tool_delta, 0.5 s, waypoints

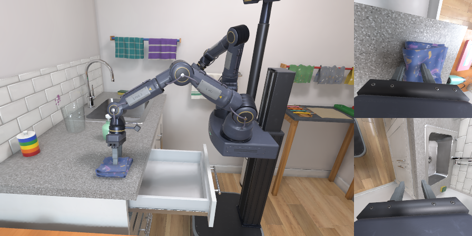R 96 306 1405, -58 82 3, -82 -58 3, 45. L -247 520 737, 0 96 -28, -3 -28 -96, 43. Base. Camera 1451, 1 39 92, 100 -3 0

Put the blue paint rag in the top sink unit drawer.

R500500500 L500507500500500500485 B500500500
